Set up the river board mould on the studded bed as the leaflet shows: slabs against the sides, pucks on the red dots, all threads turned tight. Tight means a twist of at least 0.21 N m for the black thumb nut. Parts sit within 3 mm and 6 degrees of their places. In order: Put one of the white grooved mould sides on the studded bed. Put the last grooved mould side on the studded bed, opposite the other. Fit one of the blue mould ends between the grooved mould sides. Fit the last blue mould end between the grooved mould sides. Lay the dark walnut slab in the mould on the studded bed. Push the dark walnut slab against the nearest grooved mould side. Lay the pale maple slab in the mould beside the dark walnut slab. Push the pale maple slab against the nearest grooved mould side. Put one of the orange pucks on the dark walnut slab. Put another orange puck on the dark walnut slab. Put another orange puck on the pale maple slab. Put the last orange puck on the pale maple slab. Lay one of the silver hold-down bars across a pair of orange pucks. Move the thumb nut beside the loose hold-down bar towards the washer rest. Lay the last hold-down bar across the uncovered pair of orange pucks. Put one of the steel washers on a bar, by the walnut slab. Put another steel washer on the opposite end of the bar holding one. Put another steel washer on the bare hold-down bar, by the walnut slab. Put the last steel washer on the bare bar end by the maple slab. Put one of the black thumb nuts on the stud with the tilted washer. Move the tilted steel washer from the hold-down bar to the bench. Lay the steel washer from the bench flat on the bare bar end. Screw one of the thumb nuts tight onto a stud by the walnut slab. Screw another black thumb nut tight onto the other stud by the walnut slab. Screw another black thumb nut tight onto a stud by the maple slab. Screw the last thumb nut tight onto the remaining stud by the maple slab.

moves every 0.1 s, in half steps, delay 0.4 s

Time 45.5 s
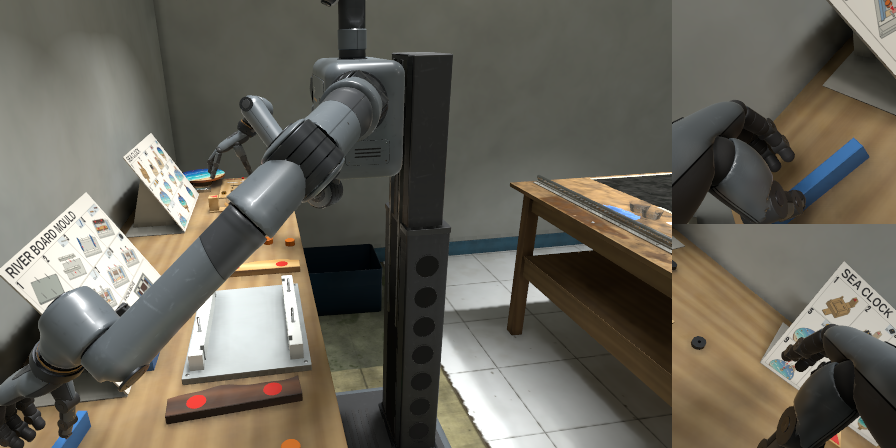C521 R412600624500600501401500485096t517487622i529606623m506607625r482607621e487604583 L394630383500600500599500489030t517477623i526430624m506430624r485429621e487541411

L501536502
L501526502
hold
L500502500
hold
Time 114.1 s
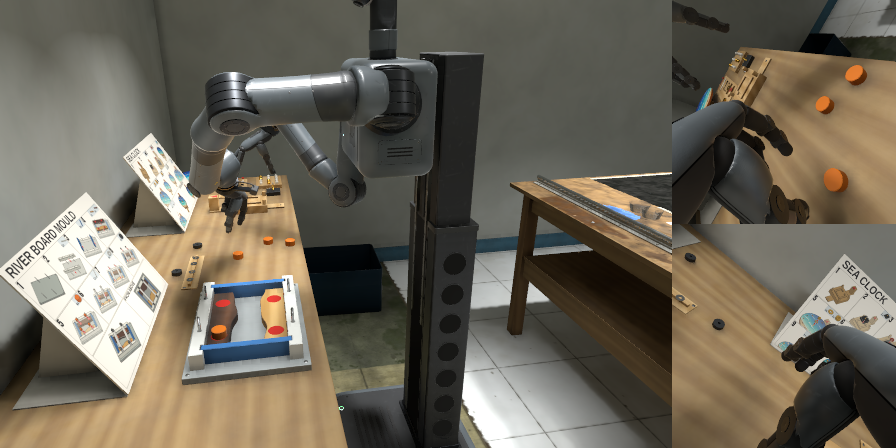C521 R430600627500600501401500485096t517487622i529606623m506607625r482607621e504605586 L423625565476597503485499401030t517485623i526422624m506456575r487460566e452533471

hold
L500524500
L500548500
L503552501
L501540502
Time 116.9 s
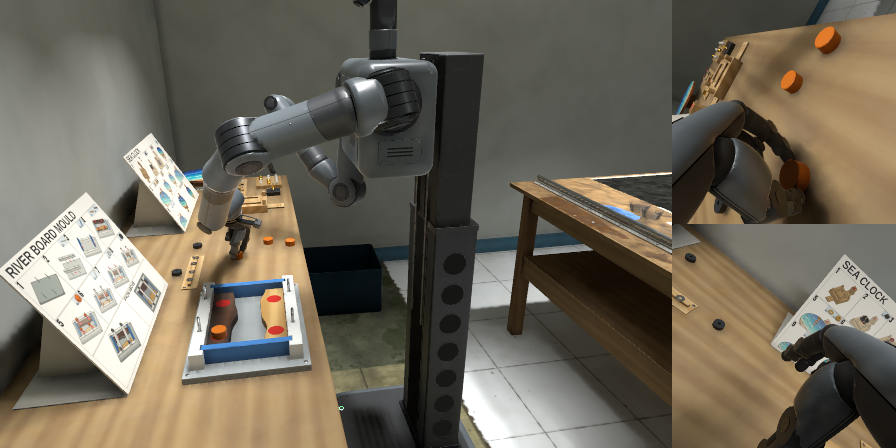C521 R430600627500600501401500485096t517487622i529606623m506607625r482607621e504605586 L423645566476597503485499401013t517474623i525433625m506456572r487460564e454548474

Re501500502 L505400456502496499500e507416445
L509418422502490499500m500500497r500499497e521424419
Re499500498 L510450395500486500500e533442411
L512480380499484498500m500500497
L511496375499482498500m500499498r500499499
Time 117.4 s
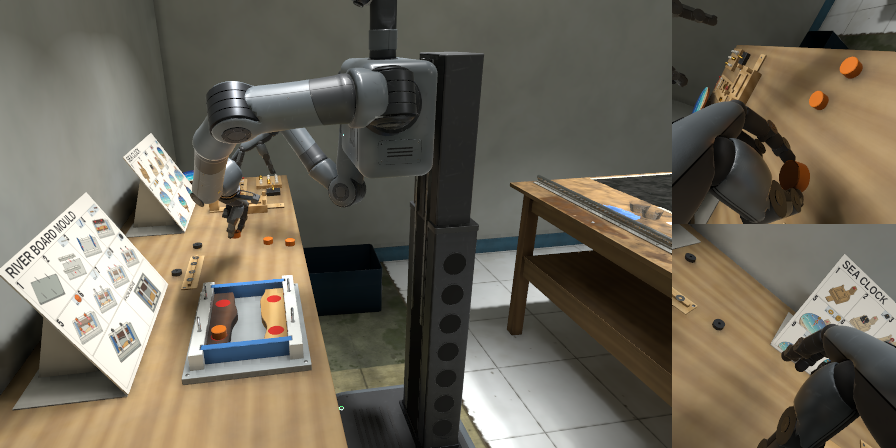C521 R430601627500600501401500485096t517487622i529606623m506607625r482607621e504605586 L423623561475597503487500401013t516474623i525433625m506456568r487460559e452528467

L511500375499482498500
L514504376499482498500
L513504374499482498500
L513502374499482498500
L512504377499482498500
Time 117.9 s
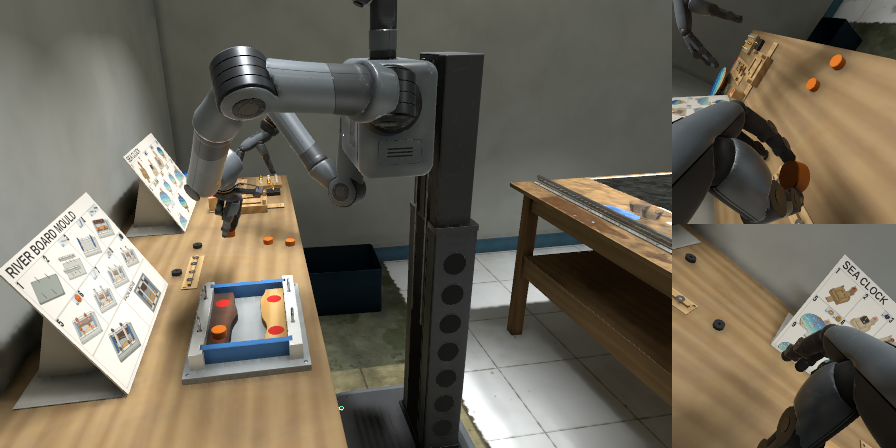C521 R430600627500600501401500485096t517487622i529606623m506607625r482607621e504605586 L427615530475597500502500400013t516474623i525433625m506455564r487458557e465517441

L512516387500486500500
L507532402500488500500
L505550435499492498500
L502560467
L499556488498498501500
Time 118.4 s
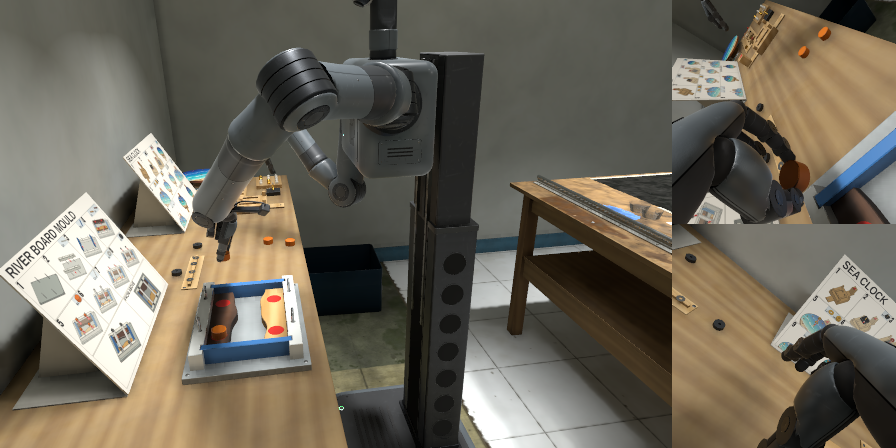C521 R430600627500600501401500485096t517487622i529606623m506607625r482607621e504605586 L431617496476597496518500402013t516474623i525433625m506455564r486458557e490520419

L498542497
L501522502
hold
hold
hold
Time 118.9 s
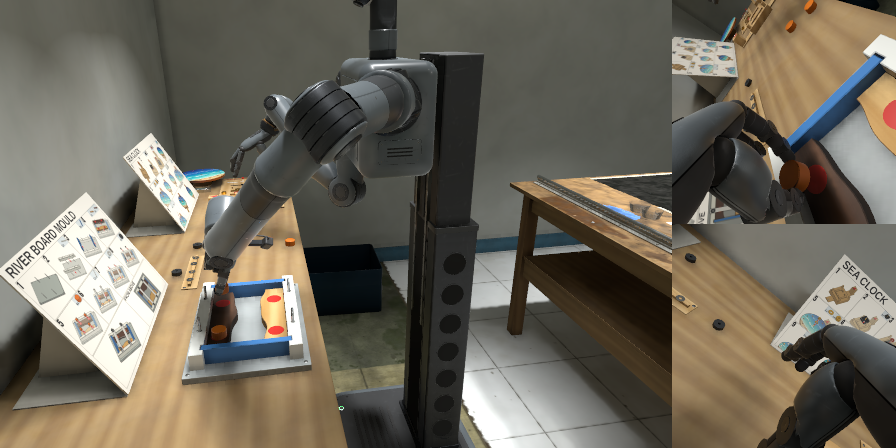C521 R430600627500600501401500485096t517487622i529606623m506607625r482607621e504605586 L431631487476597494522499403013t516474623i525433625m506455564r486458557e494530417

L498500501
L498504501
L499508503
L499512503
L499512503
L498510501
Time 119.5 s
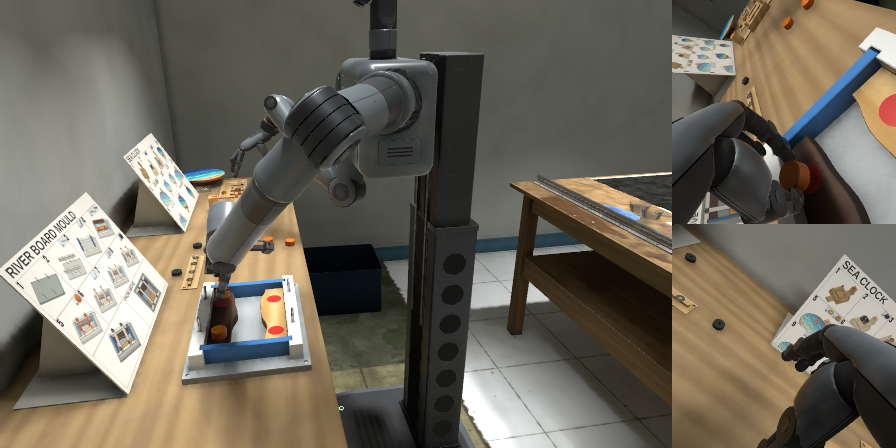C521 R430600627500600501401500485096t517487622i529606623m506607625r482607621e504605586 L431632487476597494522499403013t516474623i525433625m506455564r486458557e494531417

L498510501
L499510503
L501510502t503491498i499510497m500500499r500499500
L500512500
L499512498
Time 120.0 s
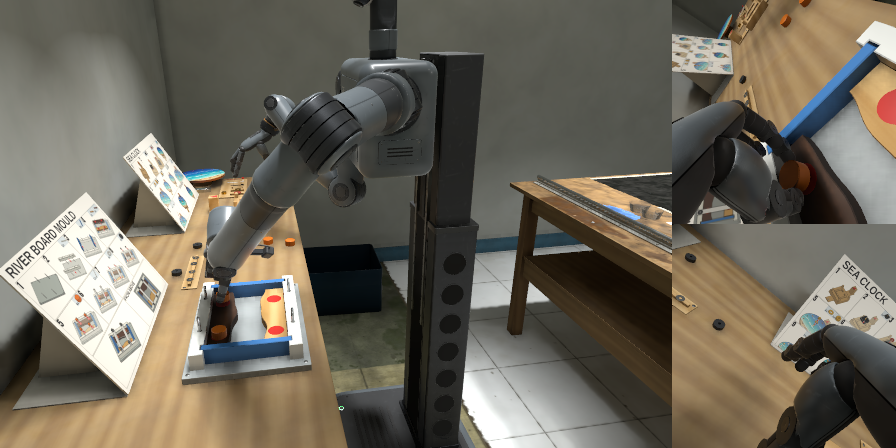C521 R430600627500600501401500485096t517487622i529606623m506607625r482607621e504605586 L431635487476597494522499403013t516474623i525433625m506455564r486458557e493534417

hold
L500500500
hold
L499500498
hold
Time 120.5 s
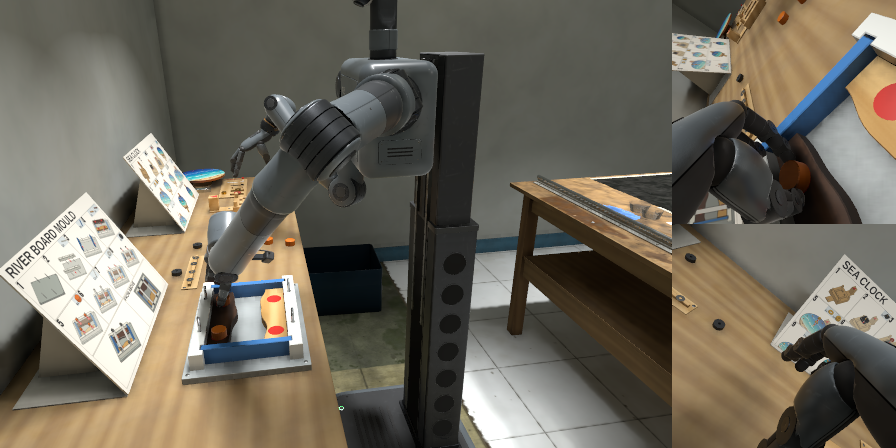C521 R430600627500600501401500485096t517487622i529606623m506607625r482607621e504605586 L431637488476597494522499403013t517475623i525434624m506455563r486457557e493535418

hold
hold
Lt501495499i500504499
Lt499500500i500501500
Lt500501500i500499500
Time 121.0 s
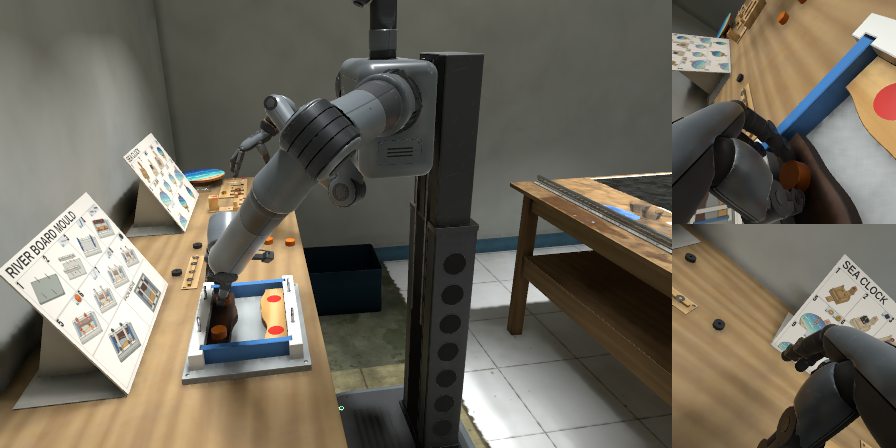C521 R430600627500600501401500485096t517487622i529606623m506607625r482607621e504605586 L431637487476597494522499403014t517475623i525434624m506455563r486457557e493535418

Lt500502500i500499500
Li500498500
Lt500503500i500497500
Lt500508500i501491500m500501504r500502504
Li501489500m500502507r500502506
Li501490500m500501509r500502507
Li500493500r500501505
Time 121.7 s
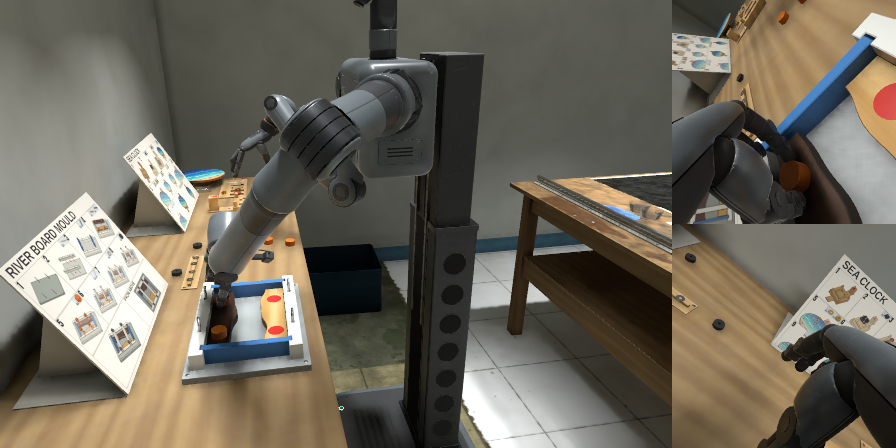C521 R430600627500600501401500485096t517487622i529606623m506607625r482607621e504605586 L431637487476597494522499403017t517477623i525432625m506455563r486457557e493535418

Lm500499504r500501504
Lr500500502
L500484500i500500501m500500502
L500458500i500501501
L505430511500504500500i500503500
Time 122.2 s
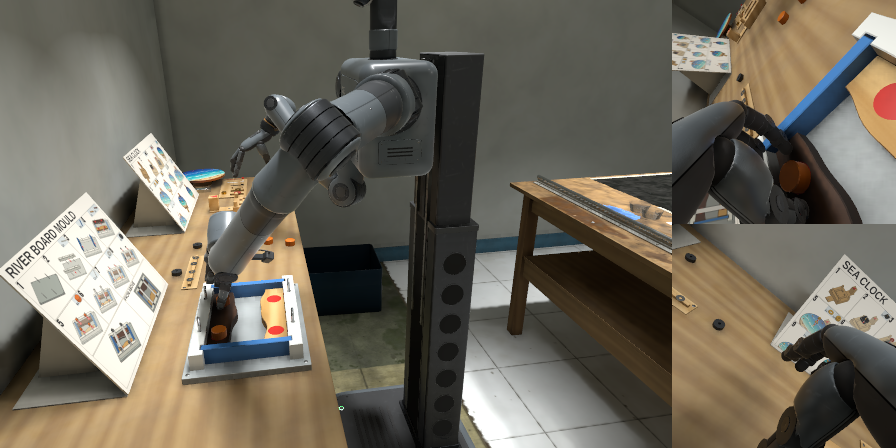C521 R430600627500600501401500485096t517487622i529606623m506607625r482607621e504605586 L431637487476597494522499403030t516485623i527419625m506457573r487460565e493535418

L512410533500510500500i500503500
L520420566499520498500i500503500
L529452598499534498500
L535480618499544498500
L535494623502550499500
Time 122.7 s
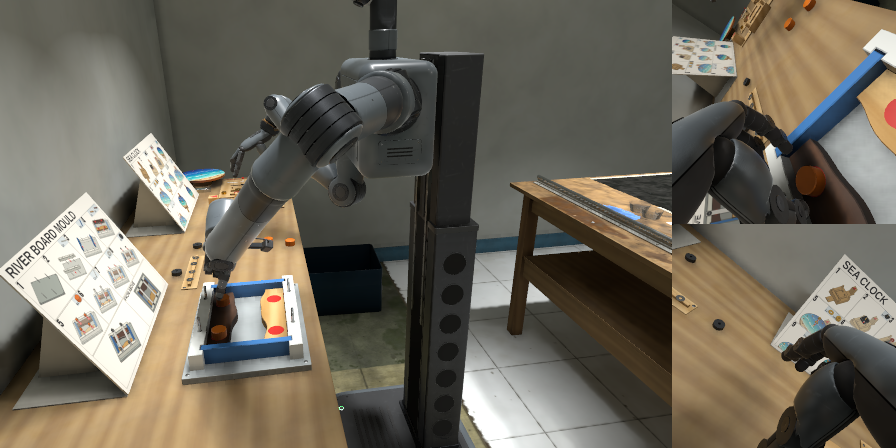C521 R430600627500600501401500485096t517487622i529606623m506607625r482607621e504605586 L432626489476597495520500402030t516485623i527420625m506456575r487460566e493524417

L535498623502552499500
L535498623500554500500
L535498623500556500500
L534500621502558499500
L533500619502558499500
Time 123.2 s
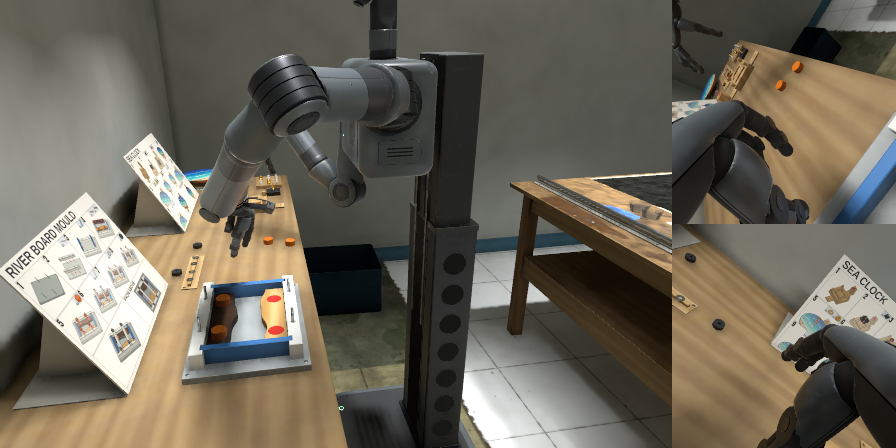C521 R430601627500600501401500485096t517487622i529606623m506607625r482607621e504605586 L440617518476597504483500401029t516485623i526422625m506456575r487460566e475523430

L534498621503556501500
L535498623501554502500
L535500623500550500500
L533510619500546500500
L532526611502540499500
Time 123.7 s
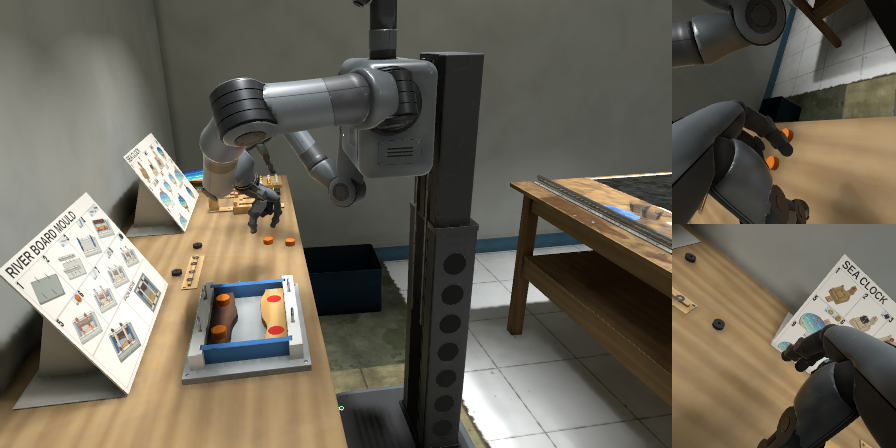C521 R430600627500600501401500485096t517487622i529606623m506607625r482607621e504605586 L449616552482597516434500425029t516485623i526422625m506456575r487460566e456532456

L526544583503528501500
L515560548501516502500
L505564518
L501554502
L499536498
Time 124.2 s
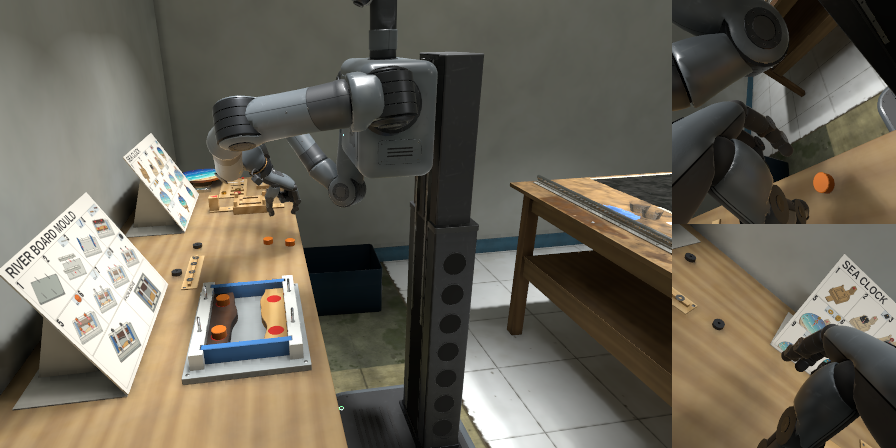C521 R430601627500600501401500485096t517487622i529606623m506607625r482607621e504605586 L458620585491597523409501460029t516485623i526422625m506456575r487460566e452543490

hold
hold
hold
hold
L500526500
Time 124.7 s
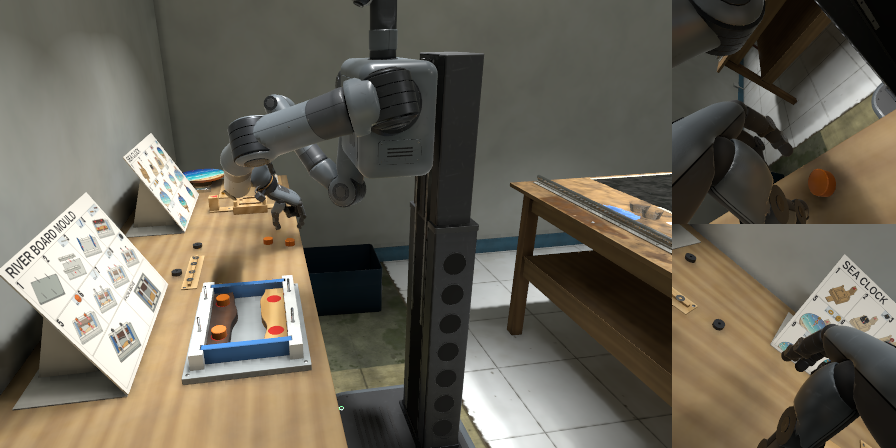C521 R430600627500600501401500485096t517487622i529606623m506607625r482607621e504605586 L459634589491597523407500464029t516485623i526422625m506456575r487460566e455551496

L501550502e517542511
L502552503e521550510
L501542502e520544508
L501524502
hold
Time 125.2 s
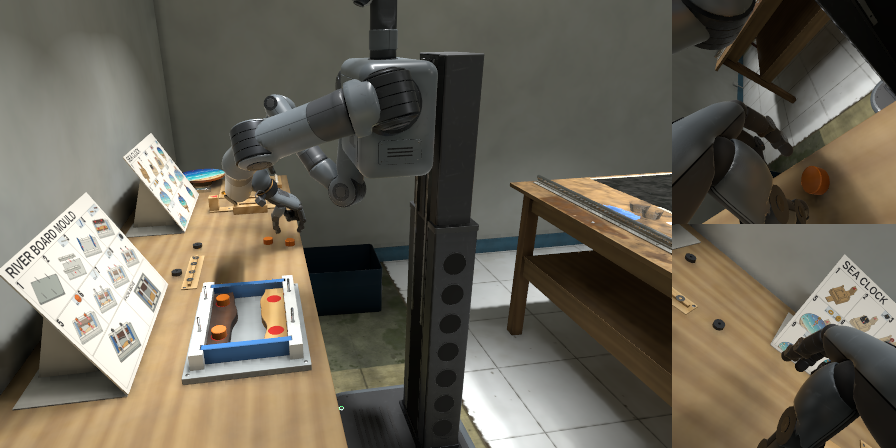C521 R430600627500600501401500485096t517487622i529606623m506607625r482607621e504605586 L459639589491597523407500464029t516485623i526422625m506456575r487460566e457555497

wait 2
Lt501498501i500503500
Lt500496501i499506500
Lt500496500
Lt500495500i500506500
Lt500495500i499506500
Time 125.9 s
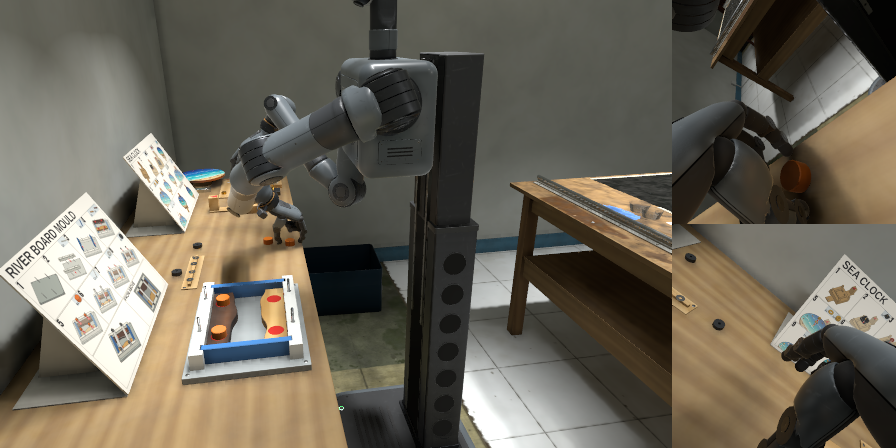C521 R430600627500600501401500485096t517487622i529606623m506607625r482607621e504605586 L459645589491597523407500464029t516485623i526422625m506456575r487460566e459561498

Lt500496500i499506500
Lt500495500i499506500
Lt500495500i499507500
Lt500498499i500503499
Lt501494498i500507497m500500499r500500499
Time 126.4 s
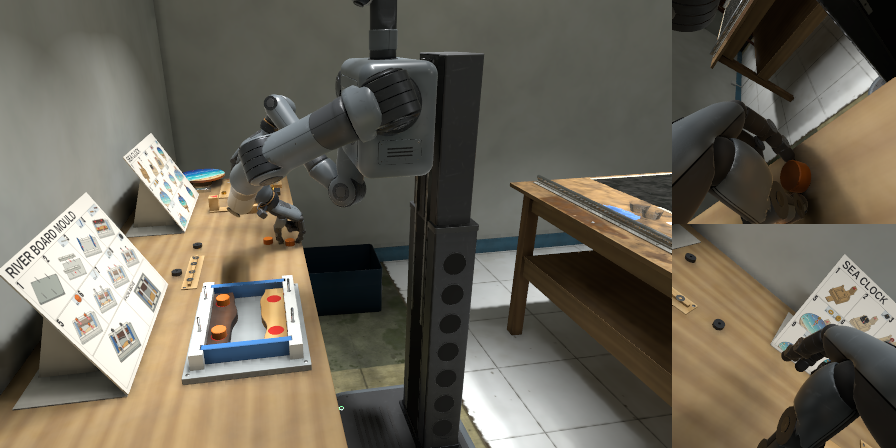C521 R430600627500600501401500485096t517487622i529606623m506607625r482607621e504605586 L459645589491597523407500464018t517479624i525432625m506456575r487460566e459561498

Lt501489497i499510496m500500497r500500497
Lt501488498i499510497
L500496500t502489498m500500497r500500497
L500472500m500500497r500500497
L501440497m500500497r500500497
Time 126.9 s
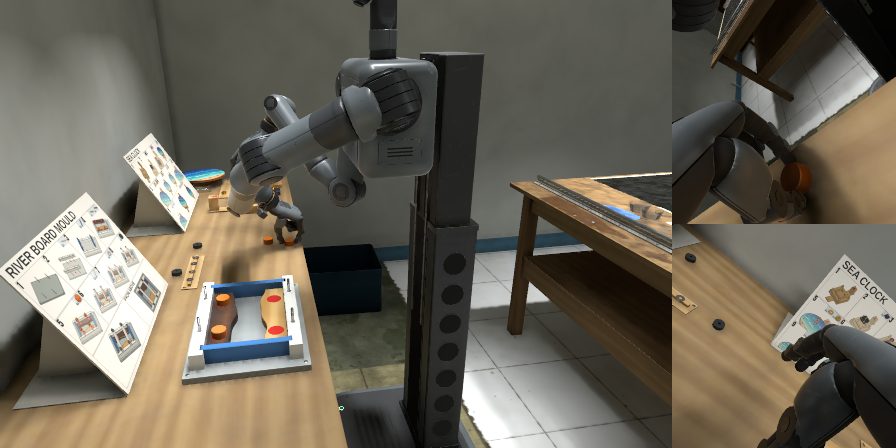C521 R430600627500600501401500485096t517487622i529606623m506607625r482607621e504605586 L459645589491597523407500464014t516477623i525436625m506456574r487460566e459561498

L500410493500502500500
L500392481500506500500m500500497r500500497
L501400447500518500500
L499424412500534500500m500500497r500499498
L498458384499546498500
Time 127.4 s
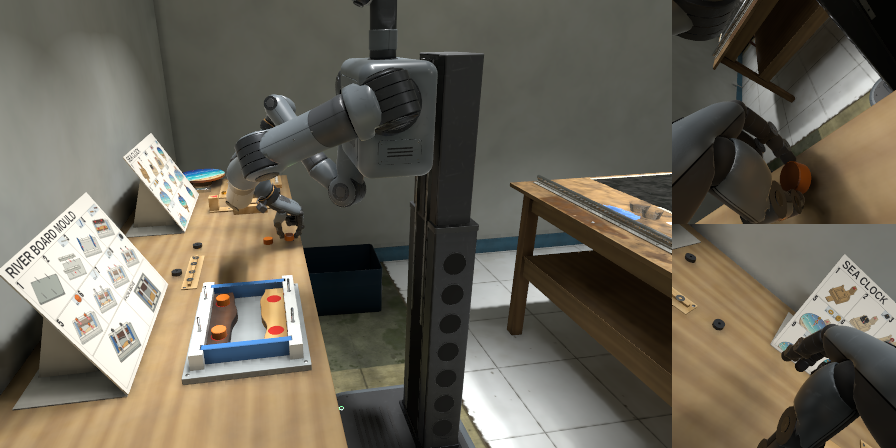C521 R430600627500600501401500485096t517487622i529606623m506607625r482607621e504605586 L459636589491597523407500464013t516476623i525436625m506456569r487460561e456554494

L497484372499552498500i499511497m500499497r500499499
L497498372499556498500
L498502374499558498500
L499504379497558499500t503490498r500499499
L497504380497558499500
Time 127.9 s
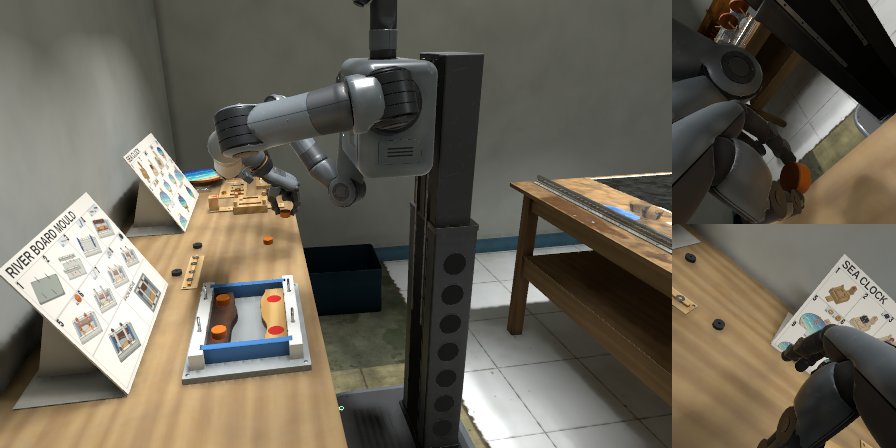C521 R430600627500600501401500485096t517487622i529606623m506607625r482607621e504605586 L459616568497597525400499491013t516476623i525436625m506456565r487459558e452541476

L497504380497560499500
L498502377497560499500
L498502374496558498500
L499504371496554498500
L499516376497548499500
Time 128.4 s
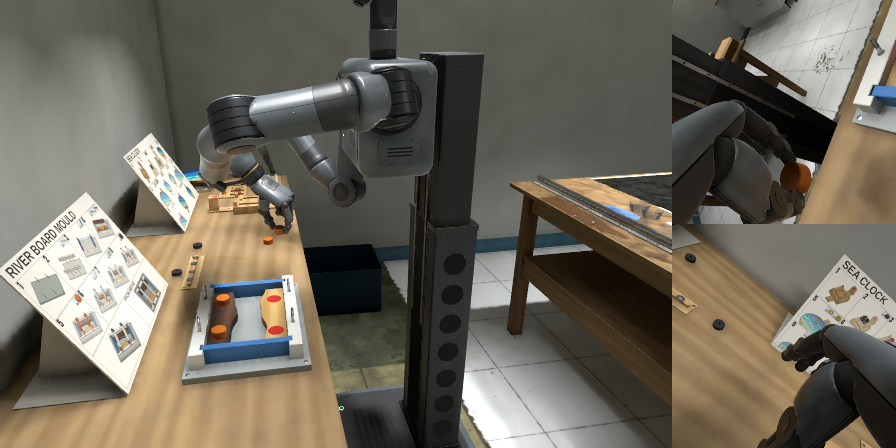C521 R430600627500600501401500485096t517487622i529606623m506607625r482607621e504605586 L460616534510597524410499543014t517476623i525436625m506455563r486457556e455534460

L500528387497542499500
L499546422497530499500e513496477
L500562457499516498500
L500560481
L499546496498502501500
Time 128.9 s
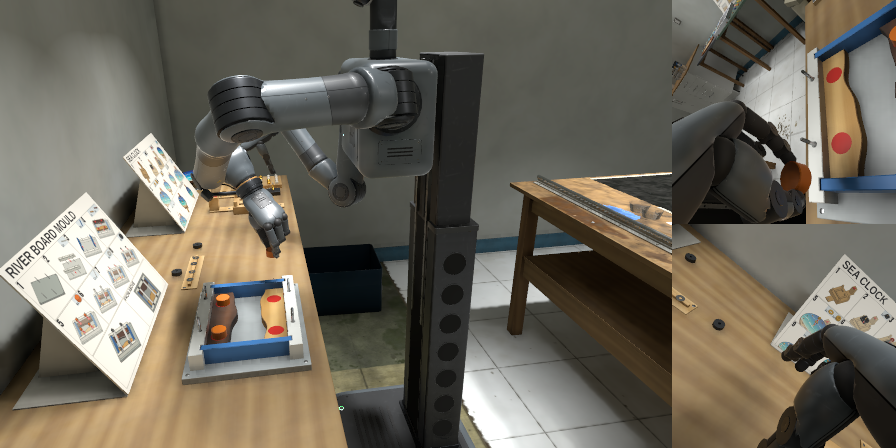C521 R430600627500600501401500485096t517487622i529606623m506607625r482607621e504605586 L460618501520597516441499581014t517476623i525436625m506455563r486457556e462527445

L500526500
hold
hold
hold
L500500500
